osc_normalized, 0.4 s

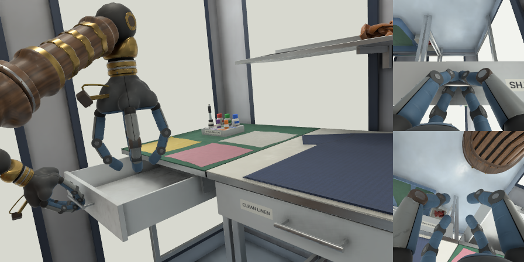R 379 -220 929, 0 0 -100, 41 91 0, 55, tips 0 -37 179, 37 0 179, 0 37 179, -37 0 179. L 359 211 719, 71 -1 -70, -48 72 -50, 1, tips 0 11 177, 8 0 178, 0 -10 179, -9 0 179. Base. Camera 98 -784 1083, 62 76 -17, 76 -64 -11

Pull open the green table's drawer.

[0.000, 0.000, 0.000, 0.000, 0.000, 0.000, 0.44, 0.000, 0.000, 0.000, 0.000, 0.000, 0.000, 0.000, 0.000, 0.000, 0.000, 0.000, 0.000, -0.065, 0.001, -0.001, 0.000, 0.000, 0.000, 1.00, 0.000, 0.000, 0.000, 0.000, 0.000, 0.000, 0.000, 0.000, 0.000, 0.000, 0.000, 0.000, 0.000, 0.000, 0.000]
